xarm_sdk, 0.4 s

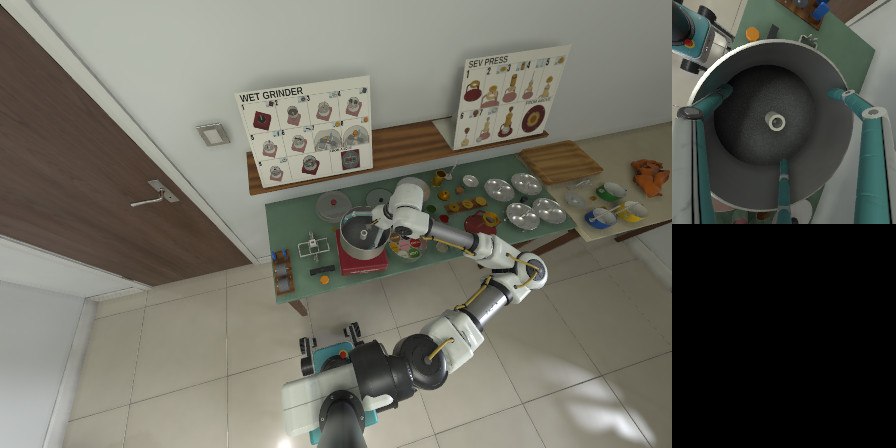R 495 -227 221, 22 31 -92, 97 -16 18, 161, tips 0 -92 200, 69 40 201, -76 44 202. Base. Camera 121 -28 1014, 48 -12 -87, -25 -97 -1
arm.set_servo_cartesian([495.3, -227.1, 220.7, 168.8, -19.5, 84.5])
arm.set_gripper_position(782)
arm.move_thumb(0.0, -92.4, 200.1)
arm.move_index(69.1, 39.7, 200.9)
arm.move_middle(-76.4, 44.4, 202.3)
base.move(0.0, 0.0, 0.0)

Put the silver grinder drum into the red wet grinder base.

arm.set_servo_cartesian([494.1, -227.9, 195.9, 168.9, -19.3, 84.5])
arm.set_gripper_position(850)
arm.move_thumb(0.0, -126.5, 183.5)
arm.move_index(126.2, 71.4, 169.1)
arm.move_middle(-117.4, 82.1, 170.3)
base.move(0.0, -0.1, 0.0)
